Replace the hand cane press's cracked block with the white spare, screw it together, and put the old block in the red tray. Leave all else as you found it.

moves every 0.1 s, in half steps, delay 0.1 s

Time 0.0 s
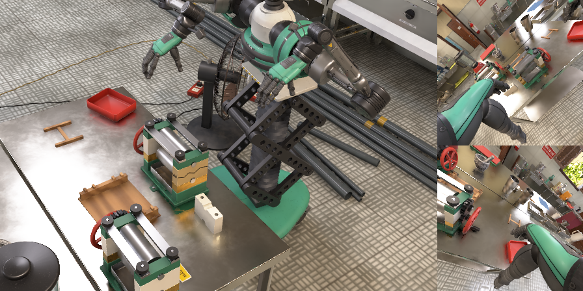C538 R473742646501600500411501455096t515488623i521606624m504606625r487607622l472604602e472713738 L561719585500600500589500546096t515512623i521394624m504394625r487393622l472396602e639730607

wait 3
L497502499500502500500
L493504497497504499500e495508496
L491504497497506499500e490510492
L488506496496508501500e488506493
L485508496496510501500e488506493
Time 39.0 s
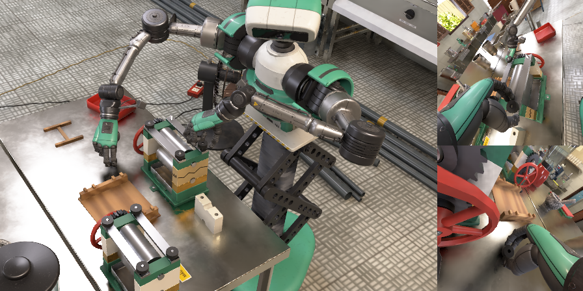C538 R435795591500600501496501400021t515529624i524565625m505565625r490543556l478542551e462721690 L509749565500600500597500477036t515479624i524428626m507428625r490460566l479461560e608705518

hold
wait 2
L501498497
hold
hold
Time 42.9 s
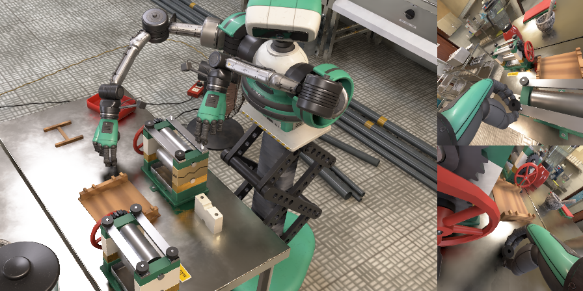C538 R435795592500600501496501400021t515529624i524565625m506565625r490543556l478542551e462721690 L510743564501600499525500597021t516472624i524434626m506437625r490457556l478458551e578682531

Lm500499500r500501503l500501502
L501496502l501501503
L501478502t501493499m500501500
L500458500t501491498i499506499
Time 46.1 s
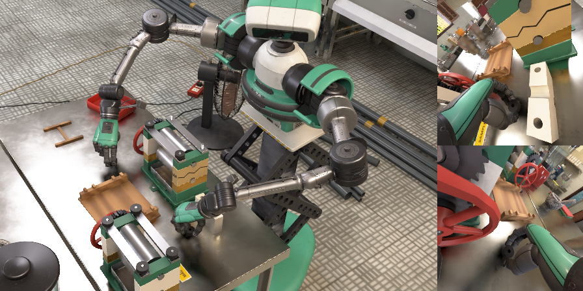C538 R435795592500600501496501400023t515528624i524566625m506565625r490543556l478542551e462721690 L501793519499600501591501458022t515473624i524435626m506438624r490457556l478459551e603722516

Rt500499500i500502500m500502500 Lt500502500i500498500m500498500
Rt500498500i500503500m500502500 Lt500502500i500497500m500497500
Rt500495500i500504500m500505500r500499501l500499501 L502500499t500505500i500492500m500493501r500501501l500501501
Ri499504500r500499502l500500503 Lt501506500i500491500m500492501r500500503l501502503
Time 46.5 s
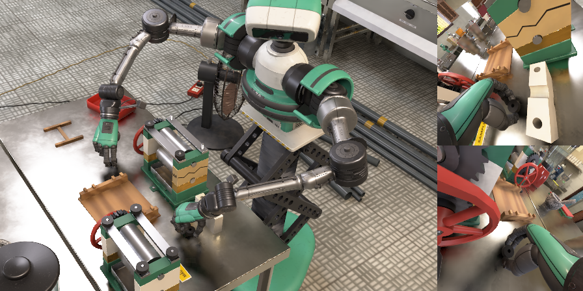C538 R435795592500600501496501400027t515526624i525569625m506568625r490543556l478542551e462721690 L501794519500600501591501458026t514475624i524433626m506436624r490457556l478459551e603722516

Rr500498506l500499504 Lt501506500i499493500r500501504l501502505
Rr500499504 Lt501502500i499496500m500497500r500502507
R500496500m501501500r500497504l501498504 L500496500t500499500
R500480500r500498504 L498480501t500498500m500499500r500501505l500500502e500486500
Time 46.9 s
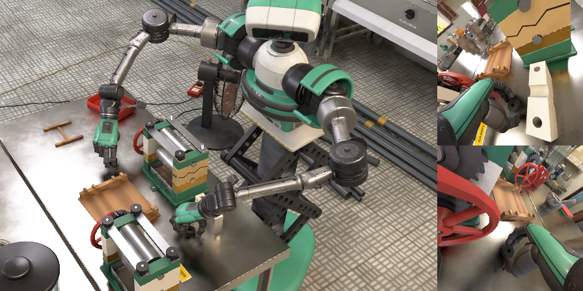C538 R435795592500600501496501400035t514522624i524572625m506572625r490541561l478540555e462721690 L501794519500600501591500458039t515481624i523425625m506429625r490459563l479461556e603722516

R502458499500504500500l501499503 L498456504500504500500i500501500r500500502e503480501
R509434499500518500500 L498430511500520500500i500503500l500500502e496478501
R516418499500534500500r500501501 L495414518500538500500r500500501
R524410496500550500500r500501501l500500501 L490406525500554500500l501500502
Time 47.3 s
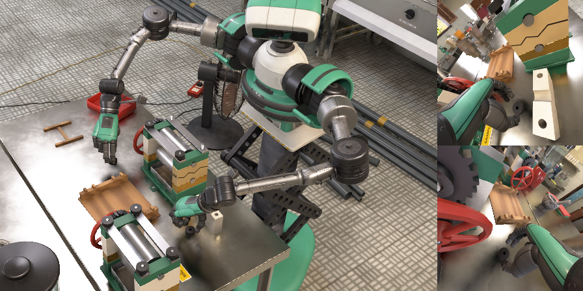C538 R436785591500600501488501401035t514522624i524572625m507572625r490539565l479539559e463714693 L501783520500600500587500450037t515479624i523427625m506428625r490460565l478461558e602717516

R528410496500560500500r500501501 L489408531502562499500
R530408495500566500500e511444502 L489406531502566499500
R532408493500568500500e511442491 L489406531500568500500
R532408493500568500500e510444475 L489406534500570500500
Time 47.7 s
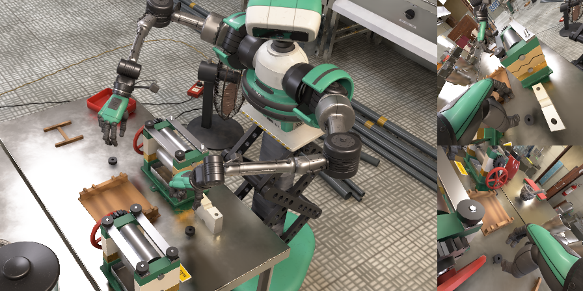C538 R442766590500600500448500414035t515522624i524572625m507572625r490540566l479539560e465703694 L499764526500600500557500418037t515479624i523427625m506428625r490460566l479461559e592713517

R532410493500566500500e511442466 L489408534502568499500
R532412493502566499500 L487408535502568499500
R536416493502568499500 L487414538500568500500e418460532
R547430491501568497500 L484432549499568498500
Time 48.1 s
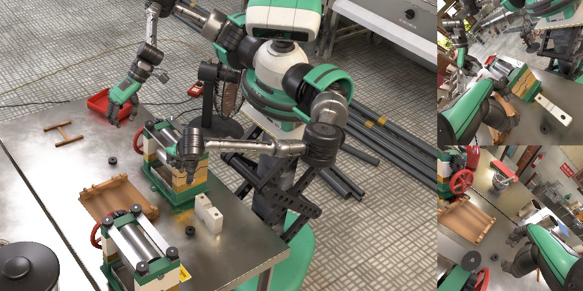C538 R448748589500600500415500447035t515522624i524572625m507572625r490540566l479539560e467692686 L497746533499600501512501401037t515479624i523427625m506428625r490460566l479461559e576707521

R561448486500566500500 L481450563499568498500
R577476485502566499500 L477480578501568497500
R582500482502564499500e529462409 L475504581500562500500
R561532486502544496500 L483536557500542500500e459508525
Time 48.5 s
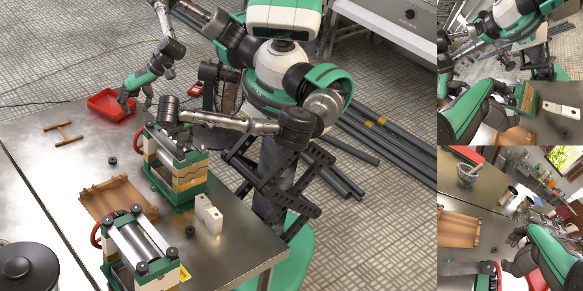C538 R463739586499600500400499497035t515522624i524572625m507572625r490540566l479539560e472682670 L493738549500600501459501409037t515479624i523427625m506428625r490460566l479461559e560704530

R533554492502522496500 L493558526500520500500
R513552498501508497500 L497556507500506500500
R504538499 L499540503
R500520500 L501520502
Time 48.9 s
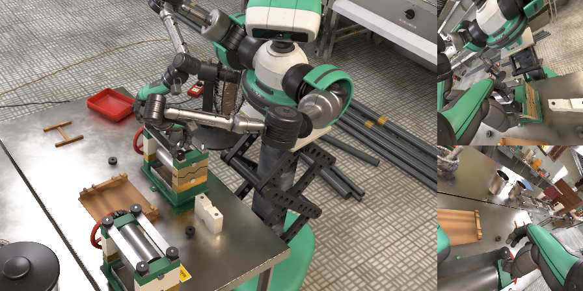C538 R467748585500600500400500507035t515522624i524572625m507572625r490540566l479539560e472684665 L491748552500600501451501413037t515479624i523427625m506428625r490460566l479461559e558708531

R501508502
hold
hold
Rt500502500i500498500m500497500 L502500499500502500500t500497500i500503500m500502500
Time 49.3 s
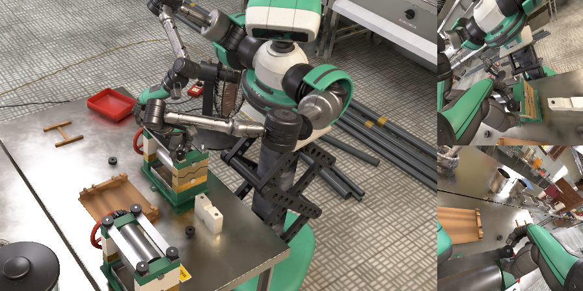C538 R467750585500600500400500507035t515522624i524572625m507572625r490540566l479539560e472685664 L492749553500600501451501413037t515479624i523428625m506428625r490460566l479461559e559709530

R501500497t500504500i500496500m500495500 L502500499500504500500t500495500i500505500m500505500
Ri500496500 Lt500495500i500505500
R500500500500498500500t500503500i500496500m500495500 L500498500500498500500t500495500i500505500m500505500
R501500502500492500500t500503500i500496500m499500500 L500498500499492498500t500496500i501500500m501500500
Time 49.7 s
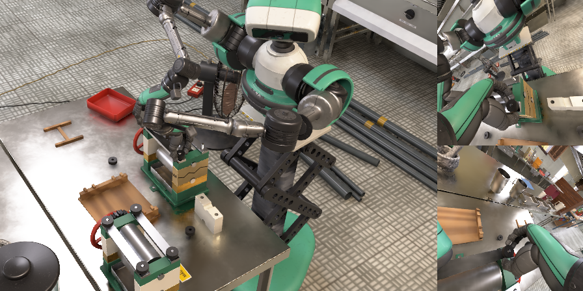C538 R467750585500600500400500507027t515526624i524568625m507568625r490540566l479539560e472685664 L492749553500600501450501413027t515474624i523432626m506432625r490460566l479461559e558709530

R501500502500478500500i500496500m500501500 L499500498500480500500t500495499i500504499m500502499r500500499
R501500502500448500500t500503501i500501500m500501500e489504548 L501500497500448500500t501482494i499511497m500509496r500500497l500500498e543496471
R501498502500416500500t501512497i499493498m500492498r500500499l500500499 L503500498500418500500t503470487i497518494m499516493
R501498502500400500500t503530488i498483494m499483493r500500497l501500497 L504500499500402500500t505466484i497521493m499518493r500500497l501500497e588490456
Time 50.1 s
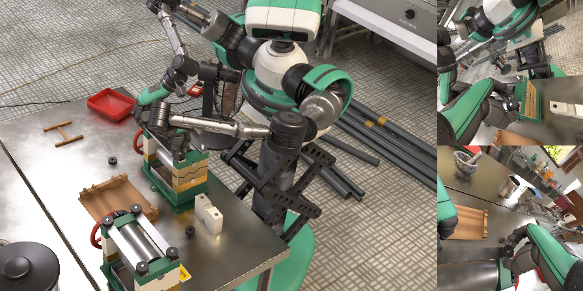C538 R467750585501600501404501473023t515529624i524567625m506568625r490540566l478539559e470686673 L492750552501600500481500402020t514468623i524433625m506434624r490460564l479461558e566708526

R501498502500396500500t505542478i497475491m499477489 L503498501500398500500t506466484i497522492m499519492r500500497
R501498502500394500500t504537481i497479492m499479490r500500497l501501497e489542584 L503498501500398500500m500518493r500500497l501499498
R498498501499394498500t503531486i496481494m500482493r500500497l501501497 L503498501498398501500t506469486i497520493m500515494r500500497l500500498
R498498501499398498500t502524491i496486496m500485495r500500497 L503498501499400503500t506473489i497516495m500512495r500500497l500500498e586474489
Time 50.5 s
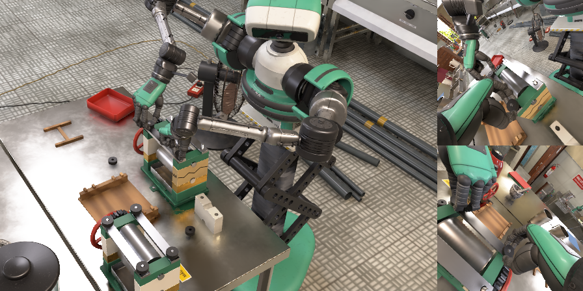C538 R467750585501600501455502411019t515531624i524565625m505566625r490540561l479540555e467695690 L492750552501600499557499418019t514469624i525434625m506435624r490460560l479461555e584706519

R498498501497404499500t502521492i497487496m501487495r500500497l500500498 L503498501501402502500t505479492i497513496m499510496l500500498
R498498501498436501500t501518494i498489497m500489496r500501497l500500498 L502498503501402502500t504485495i497510497m499507497r500499497l500499498
R500498500498472501500t500513496i499492498m501491497l500500498 L502498503500406500500t503489497i497508498m500505499l500499498e537452512
Rt499508498i499494499m501494498r500501498l500501498 L501496504501434502500t503489497m500504499
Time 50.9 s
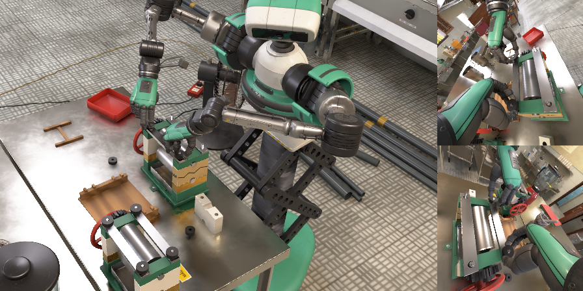C538 R467750585500600500491501400021t516530624i524565625m506566625r491541558l479540553e465701694 L493750553501600500593499464021t515470624i524433625m506435625r490459557l479460552e596698519

Rt499505498i499496499m501496498r499501498 L499498503501470502500t504485495i498510497m500506498r499499499l500499499
Rt499507498m500495498 Lt504482494i499511497m500507497
Rr499501499l500501499 Lt504480493i499511497m500507497r500499499l500499499
Rt500513497i499494499m500493498r500501500 Lt505476491i498513496m500509496r500498499
Rt501518495i499491498m500491497
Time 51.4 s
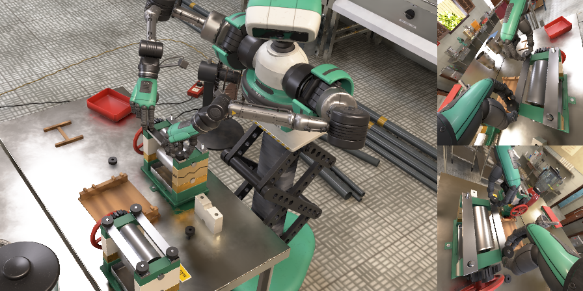C538 R467750585500600500491500400022t515529624i524565626m506566625r490542556l478542551e465701694 L493750553500600500597500477020t515470624i524434625m506436624r490457556l478458551e597696520

R499498503r500501500 Li498514496
Rt500515496i498492498
Rt500513496i498493498m500492497 Lt504478492i498513496m500508497
Rt500511497i498494498m500493498 Lt504480493i498512496
Rt500510497 Lt504481494m500507498
Ri499494498m500494498 Lt504482494i498511497m500506498
Rt500506499i499496499m500496499 Lt502489497i499507498m500504498
R499500503t500501500i500499500m500499500 L499500503499500498500t500498500i500501500m500501500
R488500503t500499500i500501500m500501500 L502500513t500501500i500499500m500499500
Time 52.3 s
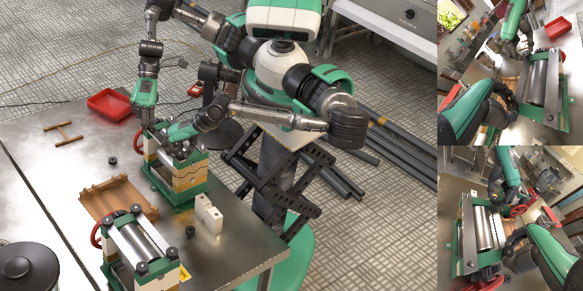C538 R467750585500600500491500400022t515529624i524566626m506566626r490543556l478542551e465701694 L493750553500600500597500477021t515471624i524434625m506436625r490457556l478458551e597696520

R458500506t500499500i500501500m500502500 L507500543t500501500i500498500m500498500
R454500514t500498500i499502500m500502500 L516500547t501501500i500498500m500498500
R504500531t500498500m500502500 L528500498t501501500m500500499
R558500529i500502500r500499502l500499502e509492525 L522500442t500502500r500501502l500501501e536518493
